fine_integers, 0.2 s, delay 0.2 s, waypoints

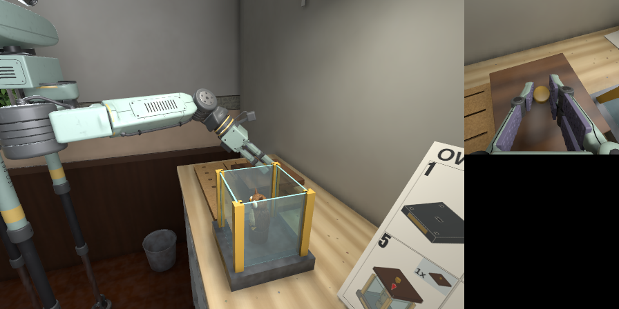R 824 -248 114, 70 -21 -68, -29 -96 0, 24. Base. Camera 583 -835 378, 22 91 -35, 97 -24 -1
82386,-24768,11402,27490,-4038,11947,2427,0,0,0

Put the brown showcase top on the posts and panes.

78364,-26616,19860,27517,-4076,11944,1200,37,48,0
